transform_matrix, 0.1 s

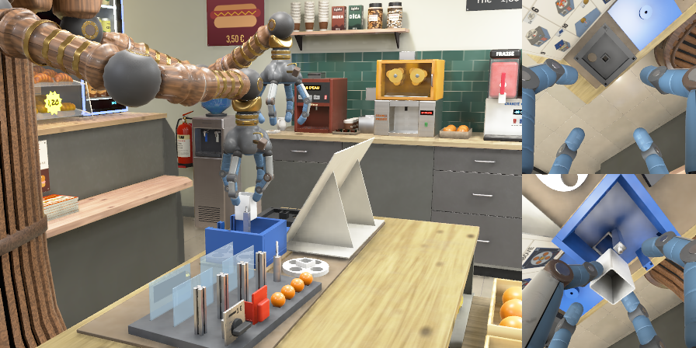R 641 -12 174, 0 0 -100, -96 27 0, 41, tips 0 -24 182, 67 0 179, 0 36 183, -67 0 179. L 691 326 341, 0 0 -100, -24 -97 0, 109, tips 0 65 179, 64 0 179, 0 -64 179, -64 0 179. Base. Camera 890 -1460 493, -14 97 -18, 99 14 -1
right matrix: -0.271 -0.962 -0.004 0.641 -0.962 0.271 0.002 -0.012 -0.001 0.004 -1.000 0.174; gripper: 0.041; thumb: 0.000 -0.024 0.182; index: 0.067 0.000 0.179; middle: 0.000 0.036 0.183; ring: -0.067 0.000 0.179
left matrix: 0.970 -0.245 -0.001 0.691 -0.245 -0.970 -0.004 0.326 0.001 0.004 -1.000 0.341; gripper: 0.109; thumb: 0.000 0.065 0.179; index: 0.064 0.000 0.179; middle: 0.000 -0.064 0.179; ring: -0.064 0.000 0.179
base: 0.000 0.000 0.000

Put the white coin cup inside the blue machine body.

right matrix: -0.271 -0.962 -0.017 0.646 -0.962 0.271 -0.001 -0.012 0.005 0.016 -1.000 0.171; gripper: 0.027; thumb: 0.000 -0.013 0.177; middle: 0.000 0.020 0.177
left matrix: 0.970 -0.245 -0.001 0.691 -0.245 -0.970 -0.003 0.326 0.000 0.003 -1.000 0.341; gripper: 0.110; index: 0.064 0.000 0.178; middle: 0.000 -0.064 0.178; ring: -0.064 0.000 0.178
